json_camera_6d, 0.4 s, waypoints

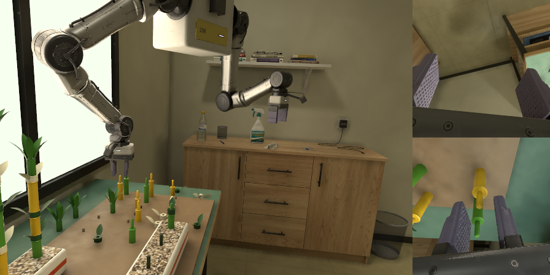R -318 126 1039, -4 98 18, -99 -2 -12, 31. L 316 -80 1247, -4 98 18, -60 12 -79, 94. Base. Camera 441, 4 -98 -18
{"right": {"position": [-0.318, 0.126, 1.039], "rotation": [0.114, 0.183, -0.977, -0.993, -0.021, -0.120], "gripper": 0.031}, "left": {"position": [0.316, -0.080, 1.247], "rotation": [0.800, 0.143, -0.582, -0.598, 0.118, -0.793], "gripper": 0.094}, "base": [0.000, 0.000, 0.000]}

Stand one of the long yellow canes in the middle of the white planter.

{"right": {"position": [-0.318, 0.184, 1.044], "rotation": [0.117, 0.187, -0.975, -0.992, -0.027, -0.124], "gripper": 0.000}, "left": {"position": [0.316, -0.079, 1.247], "rotation": [0.800, 0.143, -0.582, -0.598, 0.118, -0.793], "gripper": 0.094}, "base": [0.000, 0.000, 0.000]}
